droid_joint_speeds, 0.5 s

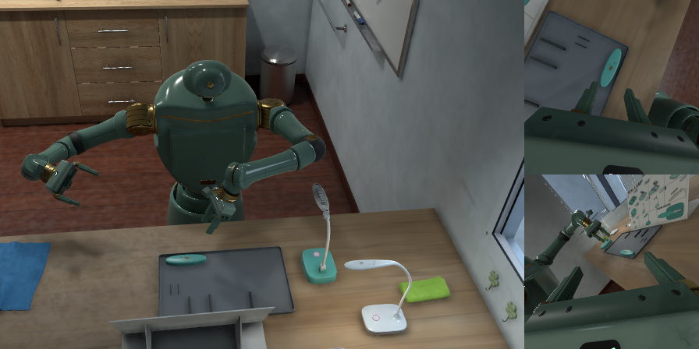R joints -17 50 57 108 -64 93 -72, 405 -424 193, 52 85 -7, 77 -50 -40, 110. L joints 119 22 -93 92 -96 72 -31, 578 -31 152, 10 -48 -87, -98 -19 -1, 47. Torso joints 148. Base. Camera 1945 -119 1494, -76 14 -63, 15 99 5

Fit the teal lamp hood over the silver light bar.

[0.00, 0.00, 0.00, 0.00, 0.00, 0.00, 0.00, 0.00, -0.32, -0.39, -0.06, -0.56, 0.08, -0.09, -0.62, 0.57, 0.000, 0.000, 0.000, 0.000]
